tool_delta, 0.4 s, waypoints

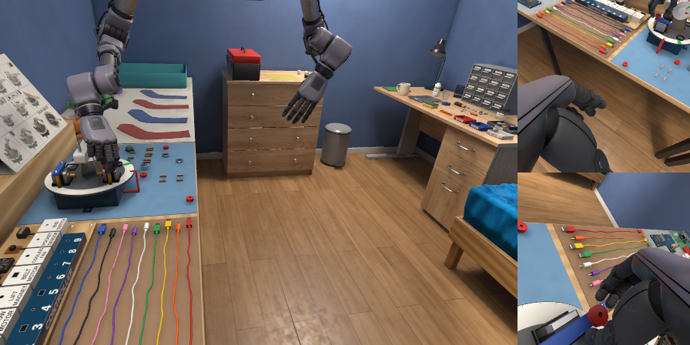R -418 427 829, -10 99 -6, 69 2 -72, 34, tips 15 22 124, 23 71 125, 5 72 126, -11 40 66, -27 38 59. L 135 300 1080, -36 81 47, 40 -32 86, 96, tips 15 12 123, 26 -105 124, 5 -106 125, -16 -106 122, -40 -102 103. Base. Camera 568, 2 46 89, 100 -5 0

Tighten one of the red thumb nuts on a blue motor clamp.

R500499498498505406501t500500500i500500500m500500500r500500499l500500500 L500500500500500499500 B500500500
